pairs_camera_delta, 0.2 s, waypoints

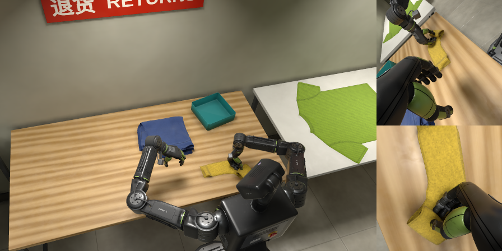R 298 250 1960, 50 78 37, -68 8 73, 12, tips 15 33 124, 21 60 125, 4 60 125, -13 61 121, -27 62 109. L -76 204 1767, -7 64 77, -97 12 -19, 59, tips 15 -10 125, 21 -84 125, 4 -84 125, -13 -85 121, -28 -87 110. Base. Camera 1673, 8 -64 -77

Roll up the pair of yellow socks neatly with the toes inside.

R: position x=-2 y=-1 z=+1 rotation rx=+3.6 ry=-3.9 rz=+3.6 grip=+3 thumb thumb_x=+0 thumb_y=-2 thumb_z=+0 index index_x=+0 index_y=+2 index_z=+0 middle middle_x=+0 middle_y=+2 middle_z=+0 ring ring_x=+0 ring_y=+2 ring_z=+0 little little_x=+0 little_y=+3 little_z=+0 | L: position x=+0 y=+0 z=+0 rotation rx=+0.0 ry=+0.0 rz=+0.1 grip=+1 thumb thumb_x=+0 thumb_y=+0 thumb_z=+0 index index_x=+0 index_y=+1 index_z=+0 middle middle_x=+0 middle_y=+1 middle_z=+0 ring ring_x=+0 ring_y=+0 ring_z=+0 little little_x=+0 little_y=+1 little_z=+0 | base forward=+0 left=+0 turn_left=+0.0
